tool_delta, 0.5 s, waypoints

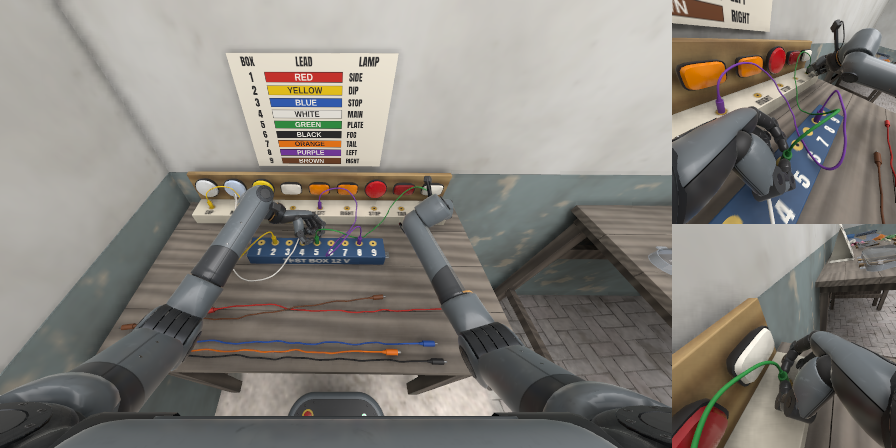R 340 574 592, -16 70 69, 99 12 10, 0, tips 17 35 107, 25 59 109, 6 45 63, -14 43 56. L -60 570 437, 51 69 -51, -61 -13 -78, 3, tips 18 -30 108, 25 -56 109, 6 -44 75, -13 -41 67. Base. Head 0 49. Camera 631, 0 75 66, 100 0 0

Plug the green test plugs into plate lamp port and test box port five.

R496502505500500500499t505522488i499480486m500500501r500499501 L498499501500501499497t503476488i498520485m500500494r500500494 B500500500 E501500
